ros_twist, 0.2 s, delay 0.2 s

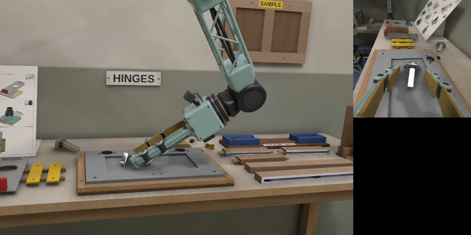R 529 -585 52, 22 80 -56, 97 -26 0, 77. Camera -433 -416 377, 94 -26 -21, -26 -97 5

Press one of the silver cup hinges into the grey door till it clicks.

twist: {linear: {x: 0.003, y: 0.006, z: -0.011}, angular: {x: -0.02, y: 0.06, z: 0.00}}
gripper: {position: 0.037}
